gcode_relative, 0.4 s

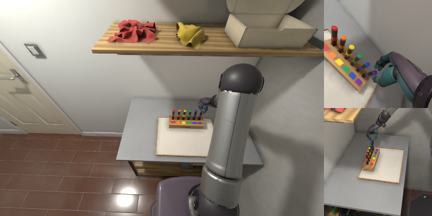R 610 -109 176, 1 -5 -100, 97 26 -1, 21, tips 15 29 124, 23 65 125, 6 65 125, -10 41 64, -22 40 58. Base. Camera 21 155 867, 65 2 -76, 3 -100 0

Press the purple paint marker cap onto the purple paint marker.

G91 G1 X-39.6 Y0.7 Z77.1 A0.0 B0.0 C0.0 S84.7
M100 (thumb) 0.0 -36.5 0.1
M100 (index) 0.1 35.7 0.1
M100 (middle) 0.1 34.3 0.6
M100 (ring) 0.1 -1.3 1.7
M100 (little) 0.8 -1.0 0.7
